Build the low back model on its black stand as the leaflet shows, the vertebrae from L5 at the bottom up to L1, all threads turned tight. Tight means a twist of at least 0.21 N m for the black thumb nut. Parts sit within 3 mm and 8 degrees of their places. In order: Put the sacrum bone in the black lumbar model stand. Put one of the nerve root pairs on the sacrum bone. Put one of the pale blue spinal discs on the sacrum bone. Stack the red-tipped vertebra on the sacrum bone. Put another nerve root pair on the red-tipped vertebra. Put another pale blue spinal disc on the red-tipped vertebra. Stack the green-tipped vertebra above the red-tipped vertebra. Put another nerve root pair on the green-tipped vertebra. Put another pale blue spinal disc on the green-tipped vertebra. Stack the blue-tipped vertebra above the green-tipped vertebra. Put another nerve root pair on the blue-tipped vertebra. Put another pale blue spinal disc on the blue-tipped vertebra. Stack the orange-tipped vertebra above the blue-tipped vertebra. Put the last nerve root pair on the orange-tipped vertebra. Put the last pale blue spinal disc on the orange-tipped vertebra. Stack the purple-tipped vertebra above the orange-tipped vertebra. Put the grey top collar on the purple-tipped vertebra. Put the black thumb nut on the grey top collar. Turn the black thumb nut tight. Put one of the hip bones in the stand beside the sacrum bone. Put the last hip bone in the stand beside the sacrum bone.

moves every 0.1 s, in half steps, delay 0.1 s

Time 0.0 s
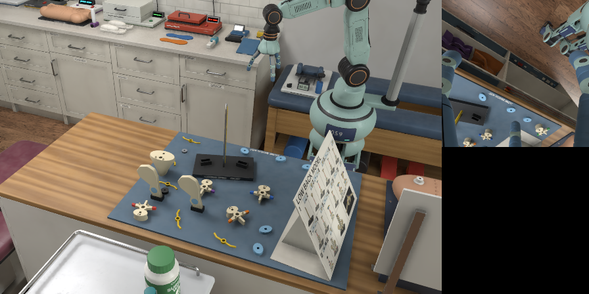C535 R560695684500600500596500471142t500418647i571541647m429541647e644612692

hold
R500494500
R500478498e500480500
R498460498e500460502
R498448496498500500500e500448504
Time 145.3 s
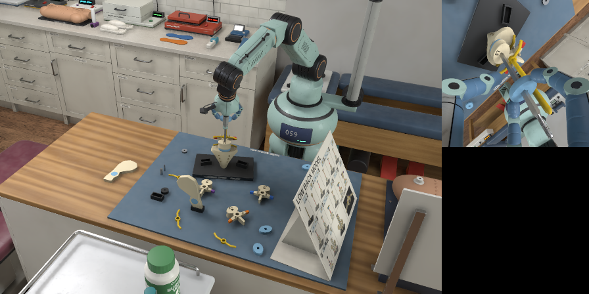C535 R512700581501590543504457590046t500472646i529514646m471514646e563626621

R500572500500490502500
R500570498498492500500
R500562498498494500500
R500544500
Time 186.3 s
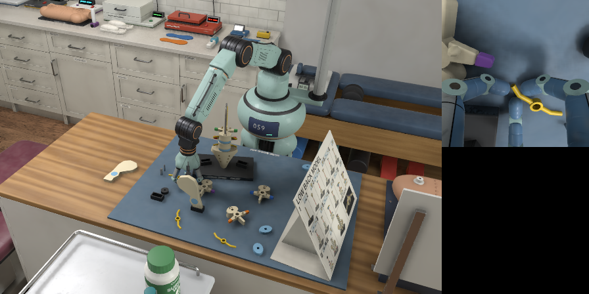C535 R477760565496600503410495543017t500483632i514508633m486508633e521648621

R500502500
Rt500505500i496497500m504497500
R500502500
Ri496497500m505497500
Rt500504501i495497500m505497500
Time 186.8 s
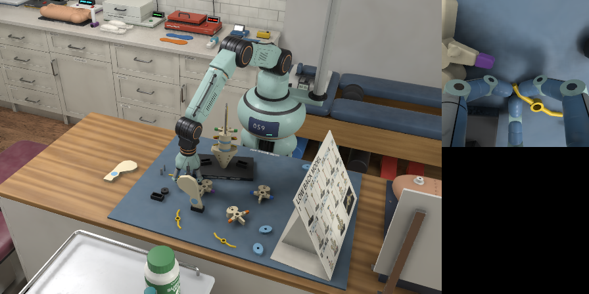C535 R477761564496600503410495543010t500488632i511506633m489506633e521648620

Rt500504500i500500499m500500499
Rt500500499i497499498m503499498
Rt500501497i495497495m505498495
hold
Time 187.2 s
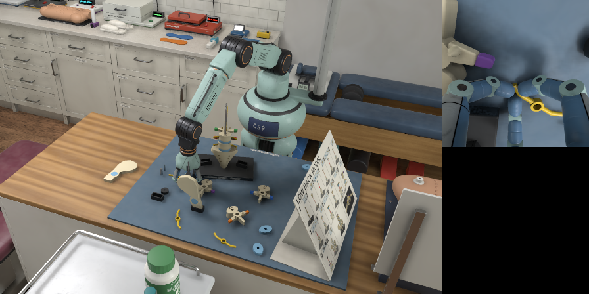C535 R477761565496600503410495543007t500489632i511506633m490505633e521648620

Rt500502499i494497497m506497497
hold
R500502500
hold
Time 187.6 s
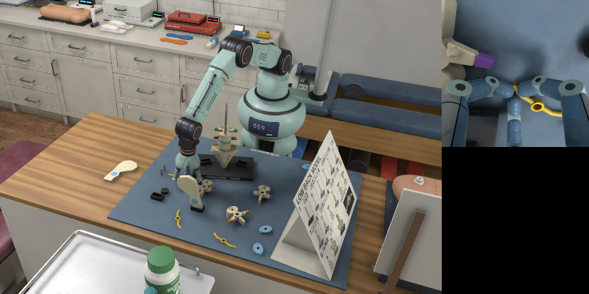C535 R477761565496600503410495543005t500489632i510505632m491503632e521648620

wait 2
R500492500
R500480500
R500466500
R500452500
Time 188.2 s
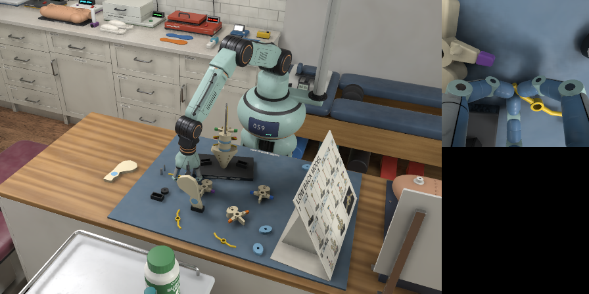C535 R477759565496600503410495543005t500489632i510506633m491502632e521647621

R504430498500498500500
R510410497500494500500
R518394498500490500500
R522390500500490500500
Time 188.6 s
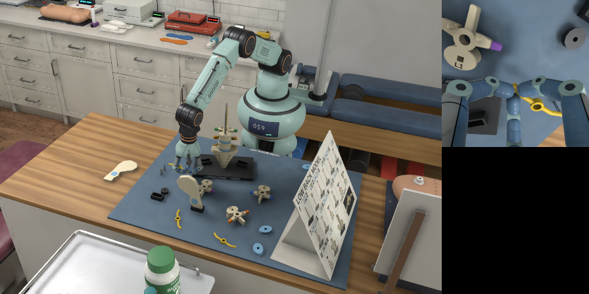C535 R478744564495600502409495541005t500489632i510506633m491502632e524638624

R526386503500490500500
R527386507502488498500
R531386511502488498500
R535390516500488500500
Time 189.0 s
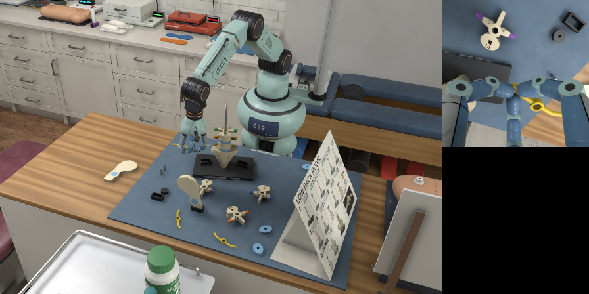C535 R483720565495600502406495533005t500489632i510506633m491502632e531625631

R538392522500488500500
R543394531502486498500
R550400538502484498500
R558412544502484498500
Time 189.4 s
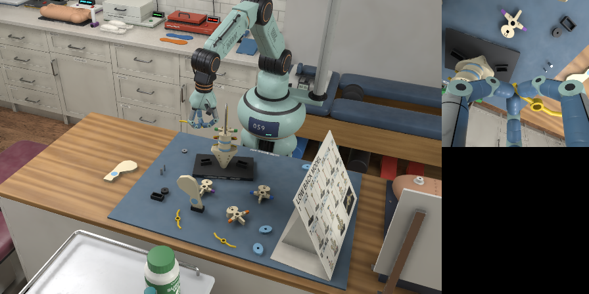C535 R491696570495600501403494524005t500490632i510506632m491502632e539612641

R566424555502480498500
R571440566500478500500
R573458572500478500500
R569478570502480498500
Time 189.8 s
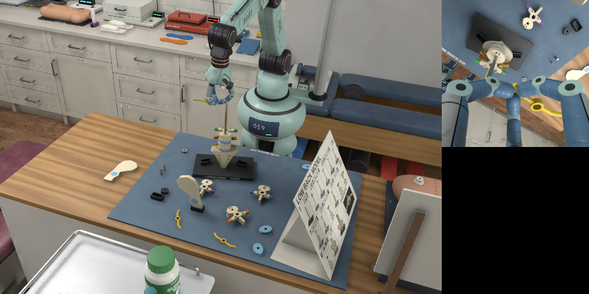C535 R505679581494600500401494510005t500490632i510506632m491502632e550601656

R545506547502486498500
R522526522502492498500
R507524507
hold
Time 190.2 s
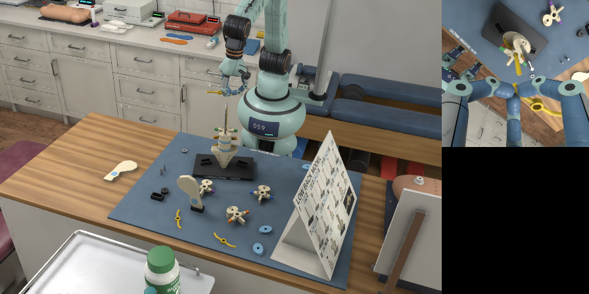C535 R516679592494600500400494498005t500490632i510506632m491502632e557595667

hold
hold
R517506496506496499500
R533510492510492497500
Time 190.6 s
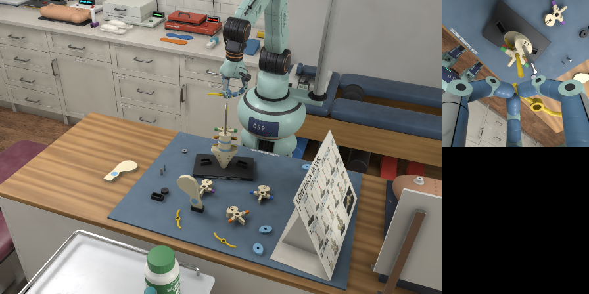C535 R516680592495600500400495498005t500490632i510506632m491502632e557595667

R531520491511492495500
R523528494508494497500
R510534497504498498500
R504536498
